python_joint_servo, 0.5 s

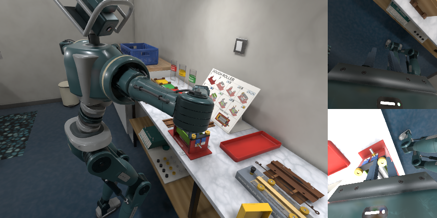R joints 40 95 -54 132 -96 78 157, 289 -371 116, -1 0 -100, -88 47 1, 23. L joints 94 96 -92 139 -89 91 -130, 272 350 175, 1 0 -100, 13 -99 0, 34. Torso joints 400. Base. Camera -243 -773 597, 57 67 -48, 77 -63 4
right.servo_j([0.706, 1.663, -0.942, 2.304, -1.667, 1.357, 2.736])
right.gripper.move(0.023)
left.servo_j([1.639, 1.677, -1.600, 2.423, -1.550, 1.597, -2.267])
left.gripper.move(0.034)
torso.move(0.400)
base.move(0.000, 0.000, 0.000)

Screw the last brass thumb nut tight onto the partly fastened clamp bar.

right.servo_j([0.702, 1.661, -0.938, 2.301, -1.666, 1.361, 2.796])
right.gripper.move(0.033)
